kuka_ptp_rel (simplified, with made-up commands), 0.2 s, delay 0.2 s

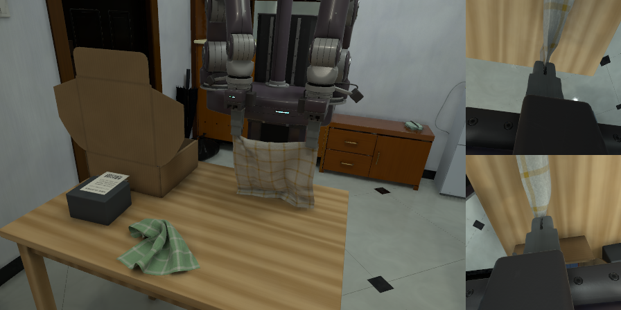R joints -33 11 20 119 0 30 -57, 314 -21 215, -1 -1 -100, 100 1 -1, 1. L joints 0 1 26 127 0 26 -90, 317 189 217, 0 0 -100, -100 1 0, 2. Torso joints 741. Base. Camera 1106 253 510, -86 -31 -41, -35 93 4

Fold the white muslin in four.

R: PTP_REL {A1 1.27, A2 3.07, A3 0.22, A4 -2.73, A5 0.22, A6 -0.34, A7 -1.05}
R: GRIP(0.0)
L: PTP_REL {A1 -0.03, A2 3.15, A3 0.46, A4 -2.84, A5 -0.02, A6 -0.78, A7 0.05}
L: GRIP(0.6)
